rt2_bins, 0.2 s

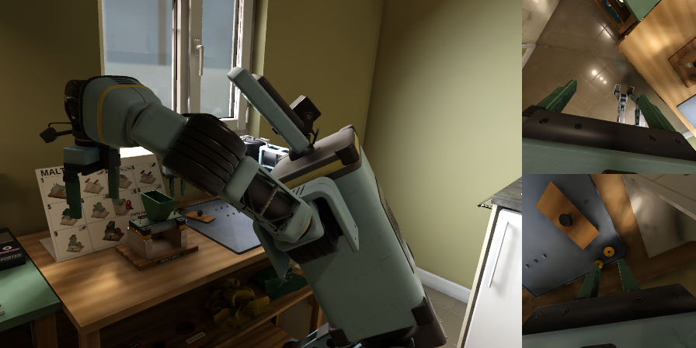R 676 -390 96, 0 0 -100, 71 70 0, 33. L 506 351 338, 0 0 -100, 0 -100 0, 110. Base. Camera 32 977 627, 20 -94 -28, -97 -23 7

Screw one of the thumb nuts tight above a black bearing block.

0 128 128 106 128 128 128 179 128 128 128 128 128 128 0 128 128 128
